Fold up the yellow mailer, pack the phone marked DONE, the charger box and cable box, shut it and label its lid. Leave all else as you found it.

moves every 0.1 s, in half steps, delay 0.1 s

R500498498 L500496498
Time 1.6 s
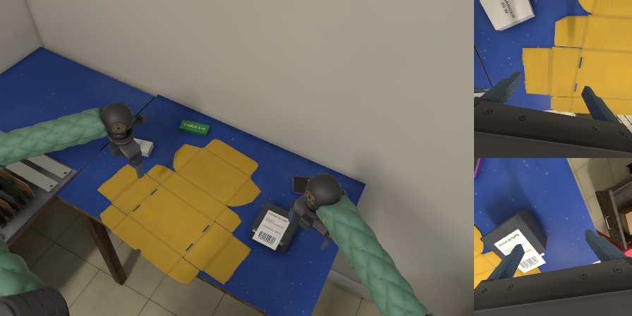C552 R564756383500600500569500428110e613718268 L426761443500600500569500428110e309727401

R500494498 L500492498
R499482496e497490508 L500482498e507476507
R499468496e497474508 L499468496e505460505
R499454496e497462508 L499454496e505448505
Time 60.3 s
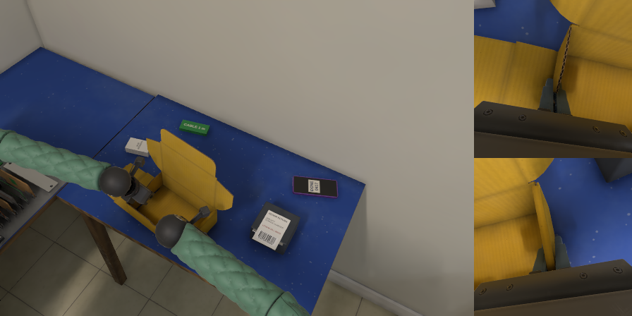C552 R487783395532585542579500439009e557713285 L441785432529588538580500439002e303723436

R506498498
hold
R506502498
R506506498
R506510498
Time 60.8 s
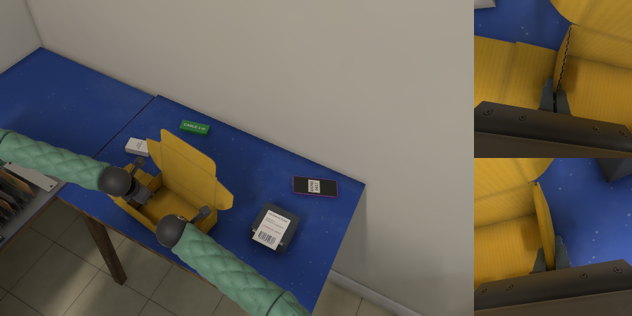C552 R487783395531585542579500439009e557713285 L441785432529588538580500439002e303722436

R506514498
R506518498
R506522498
R506526498
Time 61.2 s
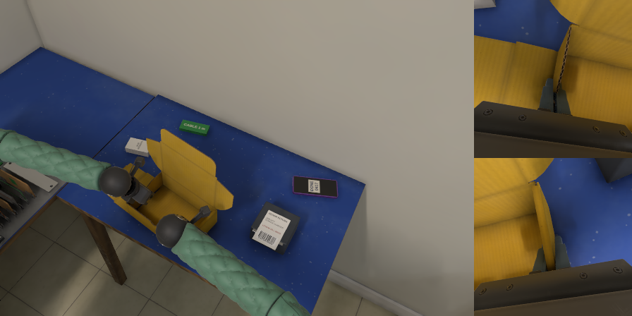C552 R487783395531585542579500439009e557713285 L441785432529588538580500439002e303722436

R506530498e495514504
Re495514504
hold
hold
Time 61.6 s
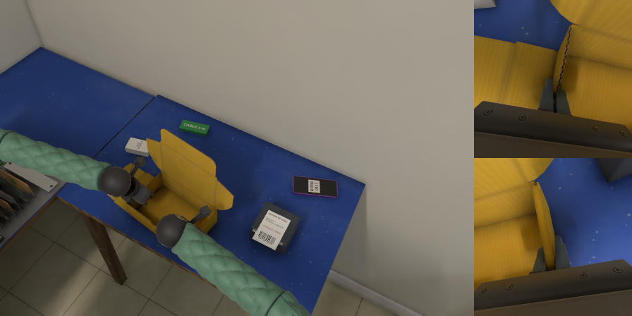C552 R487783395531585542579500439009e557712285 L441785432529588538580500439002e303722436

R508524497
R508516497
R508508497
R508502497
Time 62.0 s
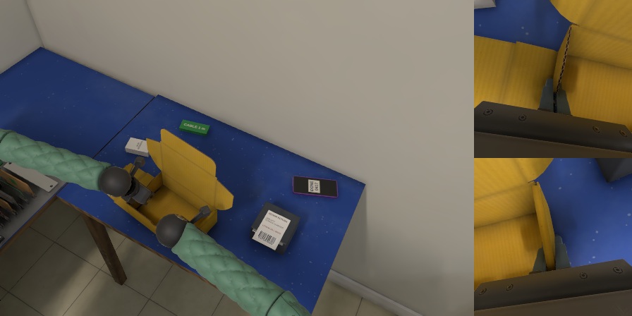C552 R487783395531585542579500439009e557712285 L441785432529588538580500439002e303722436

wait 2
R508504497
R508508497
R508514497
R508518497
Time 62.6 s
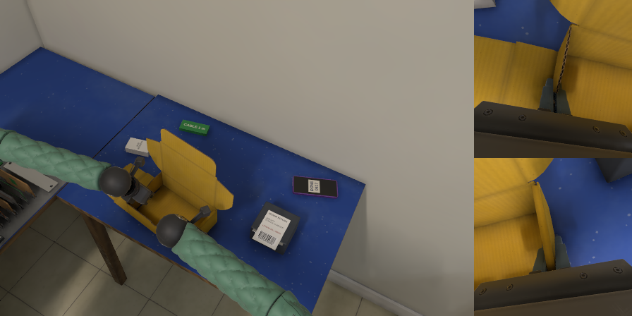C552 R487783395531585542580500439009e557712285 L441785432529588538580500440002e303722436

R508522497
R508526497
R508530497
R508534497
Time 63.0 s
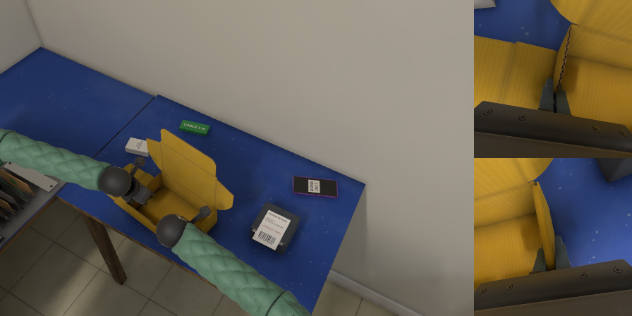C552 R487783395531585542579501439009e557712285 L441785432529588538580500440002e303722436

R508540497
R508542497
R508542497
hold
